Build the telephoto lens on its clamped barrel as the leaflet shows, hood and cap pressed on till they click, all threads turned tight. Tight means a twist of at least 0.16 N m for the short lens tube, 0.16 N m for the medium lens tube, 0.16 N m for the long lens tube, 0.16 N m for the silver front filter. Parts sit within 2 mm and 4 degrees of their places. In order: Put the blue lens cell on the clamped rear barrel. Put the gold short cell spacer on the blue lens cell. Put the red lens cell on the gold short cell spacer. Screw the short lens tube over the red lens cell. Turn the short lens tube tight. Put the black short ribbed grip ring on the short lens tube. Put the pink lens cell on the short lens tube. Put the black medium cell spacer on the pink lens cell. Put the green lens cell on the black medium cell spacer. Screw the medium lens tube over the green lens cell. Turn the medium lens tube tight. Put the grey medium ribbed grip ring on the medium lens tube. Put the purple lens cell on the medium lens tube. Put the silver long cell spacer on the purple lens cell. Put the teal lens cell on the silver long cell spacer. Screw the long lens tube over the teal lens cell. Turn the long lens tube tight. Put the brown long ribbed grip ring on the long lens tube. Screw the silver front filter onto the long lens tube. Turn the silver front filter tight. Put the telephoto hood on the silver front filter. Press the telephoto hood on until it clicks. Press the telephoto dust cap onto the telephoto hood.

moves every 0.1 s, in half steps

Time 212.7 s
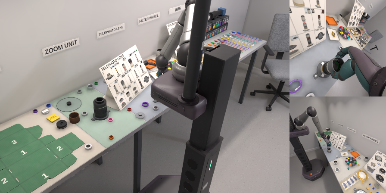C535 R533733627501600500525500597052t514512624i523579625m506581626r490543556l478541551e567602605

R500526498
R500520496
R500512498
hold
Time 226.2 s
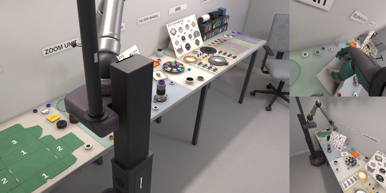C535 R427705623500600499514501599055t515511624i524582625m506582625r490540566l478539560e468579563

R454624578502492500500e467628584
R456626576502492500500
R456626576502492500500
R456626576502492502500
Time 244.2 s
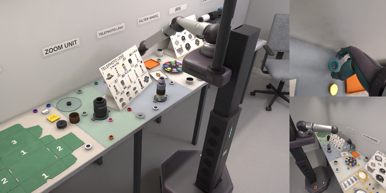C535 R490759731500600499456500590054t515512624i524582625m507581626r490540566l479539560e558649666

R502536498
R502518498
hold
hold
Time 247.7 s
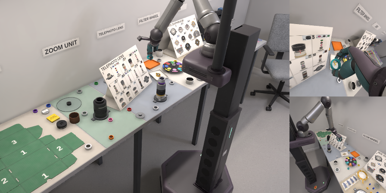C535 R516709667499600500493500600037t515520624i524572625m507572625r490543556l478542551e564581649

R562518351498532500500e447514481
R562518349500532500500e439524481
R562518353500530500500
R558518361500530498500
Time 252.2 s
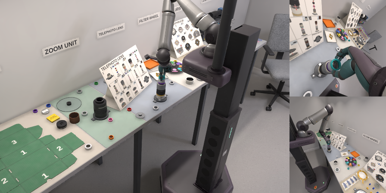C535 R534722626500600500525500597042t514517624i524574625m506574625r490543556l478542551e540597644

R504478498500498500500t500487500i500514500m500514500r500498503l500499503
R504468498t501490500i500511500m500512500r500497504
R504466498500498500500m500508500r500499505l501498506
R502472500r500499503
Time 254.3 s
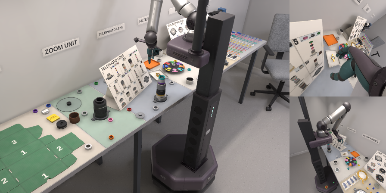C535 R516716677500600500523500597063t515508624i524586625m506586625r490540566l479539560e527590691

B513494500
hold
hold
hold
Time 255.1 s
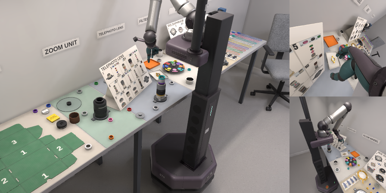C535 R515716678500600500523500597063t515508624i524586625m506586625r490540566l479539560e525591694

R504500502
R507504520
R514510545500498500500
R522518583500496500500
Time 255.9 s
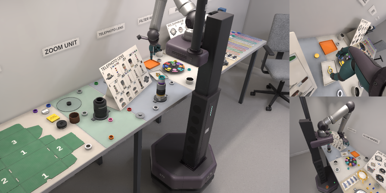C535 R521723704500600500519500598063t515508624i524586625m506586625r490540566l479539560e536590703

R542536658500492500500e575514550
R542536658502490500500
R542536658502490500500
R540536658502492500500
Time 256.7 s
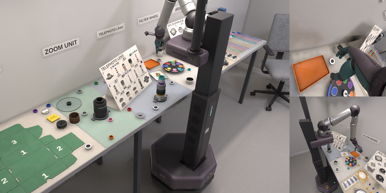C535 R533735757500600499509501600063t515508624i524586625m506586625r490540566l479539560e555598717

R540536656502492502500
R538536652
R536534644
R526534614
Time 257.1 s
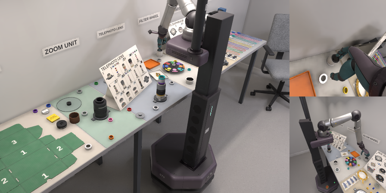C535 R539742782500600499506501600063t515508624i524586625m506586625r490540566l479539560e558608721

R516532579e489556511
R508524544
R505516520
R504508508
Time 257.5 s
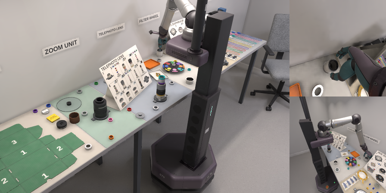C535 R541746790500600500506500600063t515508624i524586625m506586625r490540566l479539560e556616723

hold
hold
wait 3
R500498494
hold
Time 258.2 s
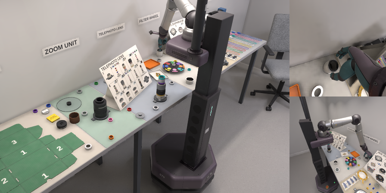C535 R541746790500600500506500600063t515508624i524586625m506586625r490540566l479539560e556617723

hold
hold
R500522496
R498544496
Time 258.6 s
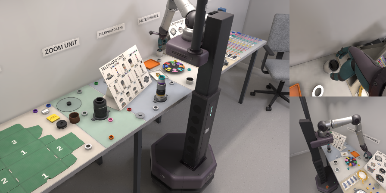C535 R541748790500600500506500600063t515508624i524586625m506586625r490540566l479539560e557617723

R500550494
R500536496
hold
hold
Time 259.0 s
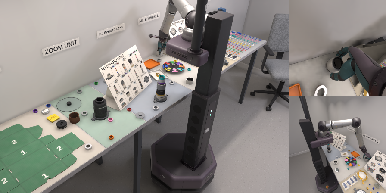C535 R541754789500600500507500600063t515508624i524586625m506586625r490540566l479539560e557623724

R500500498
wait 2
Rt500513500i500488500m500488500
hold
Rt500512500i500488500m500488500
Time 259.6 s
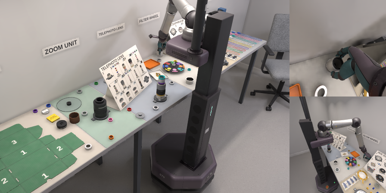C535 R541754789500600500506500600048t515515624i524578626m506578625r490540566l479539560e557624724

Rt500499500i499500500m500499500
Rt500506499i499498499m500499499r500500499l500500499
Rt501512498i499496499m500497498r500500497l500500497
Rt501516498i499494499m500495498
Rt501514498i499493499m500494498r500500497
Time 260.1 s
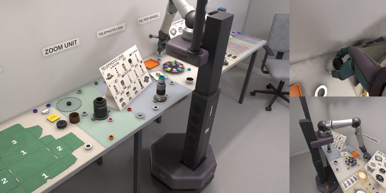C535 R541754789500600500506500600047t515516624i524578625m506578625r490540563l479539557e557624724

R500486498t501514498i499491499m500492499r500500497l501500498
R500468494l501501498
R500444472500496500500r500500497l501501498
R499426436500488500500r500500497l500500498
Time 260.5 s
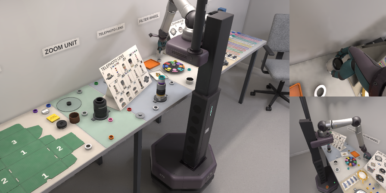C535 R541750788500600500506500600046t515516624i524578625m506577625r490540561l479540555e557620724

R499418410500470500500
R500422396500446500500t500515498i499492499r500501497l500500498
R498428396500426500500e639428487
R496432396500416500500e651446482
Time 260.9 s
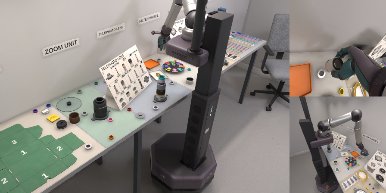C535 R541738773500600500482500598046t515516624i524577625m506577625r491541557l479540553e573605722

R493432398500412502500r499501499l500501499e652456474
R495434398500410502500e646464466
R497434400500410502500e640472459
R497434400500408500500t501515498r500502499l500501499e637482453
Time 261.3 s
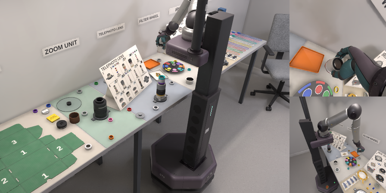C535 R539727757500600500437500578046t515516624i524577625m506577625r490542557l478541552e596598718

R499436400500408500500
R499436400500408500500
R499436400500410500500
R499436400498410500500
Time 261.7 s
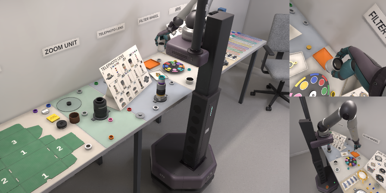C535 R539717741500600501407500537046t515516624i524577625m506577625r490543556l478542551e615597710

R499436402498412502500
R499438404498414502500
R501446416498426502500
R500458434498442500500
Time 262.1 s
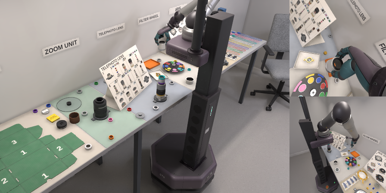C535 R539707726500600500400500491046t515516624i524577625m506577625r490543556l478542551e627599703

R498472456500460500500
R498482472500476500500
R499490484498486500500
R500494492498494500500
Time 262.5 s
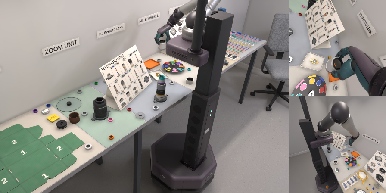C535 R539704720500600500404500473046t515516624i524577625m506577625r490543556l478542551e628599702

R500498496
hold
hold
hold
hold
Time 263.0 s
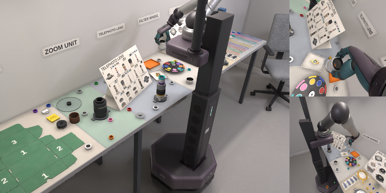C535 R539704720500600500404500472046t515516624i524577625m506577625r490543556l478542551e628599702

B496504500
B490511500
B483520500
B477528500
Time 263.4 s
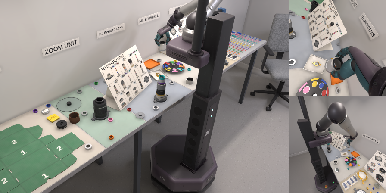C535 R538704712500600499404500472046t515516624i524577625m506577625r490543556l478542551e628599697

B471535500
B466540500
B462544499
B459548499
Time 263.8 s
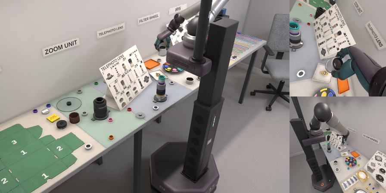C535 R537704689500600500404500472046t515516624i524577625m506577625r490543556l478542551e627599675

B457551500
B456552500
B456552500
Rt502515498m499493498 B457551500
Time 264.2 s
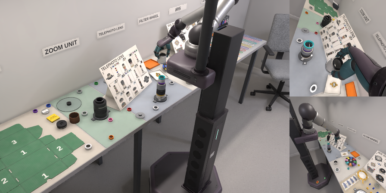C535 R535704659500600500404500472046t515516624i524577625m506577625r490543556l478542551e625599646

B460549500
B463545499
B467539499
B471533500
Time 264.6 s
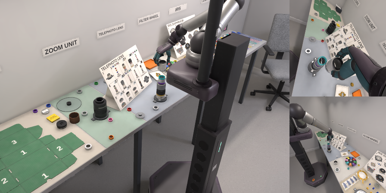C535 R534703635500600500404500472046t516516624i524577625m505576625r490543556l478542551e624599620

B477527500
B484519500
B491511500
hold
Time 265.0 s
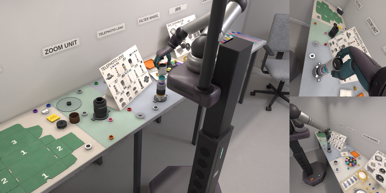C535 R533703625500600500404500472046t516516624i524577625m505576625r490543556l478542551e623599609

hold
hold
hold
Rt500515497
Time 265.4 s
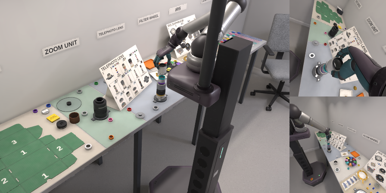C535 R533704626500600500404500472046t516516624i524577625m505576625r490543556l478542551e623599609

hold
hold
hold
R502512496
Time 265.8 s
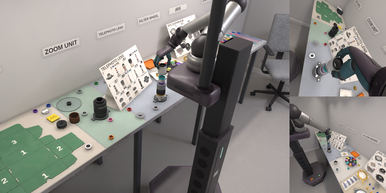C535 R533704626500600500404500472046t515516624i524577625m505577625r490543556l478542551e623599609

R502524496
R502524496
R502516498
hold
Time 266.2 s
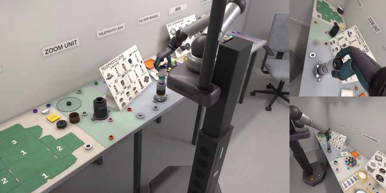C535 R534707626500600500404500472046t515516624i524577625m505577625r490543556l478542551e623601610

R500502498
Rt499515498m501493498
hold
hold
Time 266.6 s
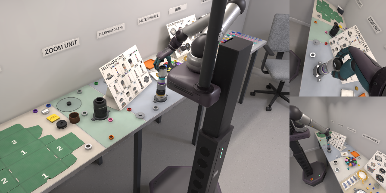C535 R534708626500600500404500472046t514516624i524577625m506577625r490543556l478542551e623601610

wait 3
Rt502515498i500493499
R498500500
hold
hold
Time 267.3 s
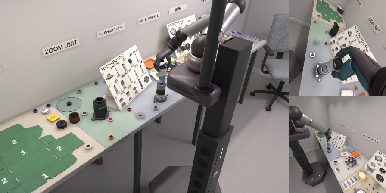C535 R533708626500600500404500472046t514516624i525577625m506577625r490543556l478542551e622602610

R500498498
hold
R502500498
R502506498
R502514500
R502520500t503515498
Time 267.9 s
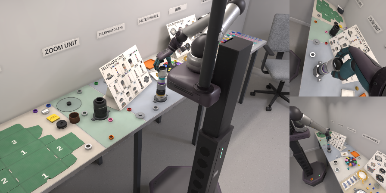C535 R534709626500600500404500472046t514516624i525577625m507577625r490543556l478542551e623602611

R500524500
R500530498
R500536496
R500540496
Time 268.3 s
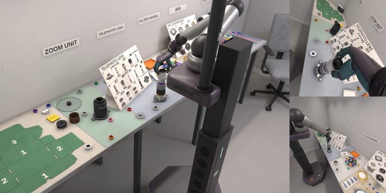C535 R534714627500600500404500472046t516515624i525577625m506576625r490543556l478542551e622606613

R500540498
R500540498
R500534498
R500526496
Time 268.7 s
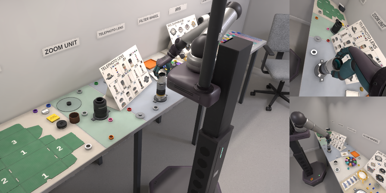C535 R534721627500600500404500472046t516515624i525577625m506576625r490543556l478542551e621611615

R500516498
R500510498
hold
hold
Rt500515498
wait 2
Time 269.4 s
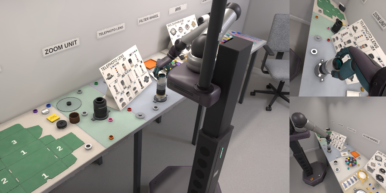C535 R534723627500600500404500472046t516516624i525577625m506576625r490543556l478542551e621612616

R500502496500528500500t500518497i498492499
R500502496500558500500m499492498
R498502496500594500500t501518497
R496502496500618500500
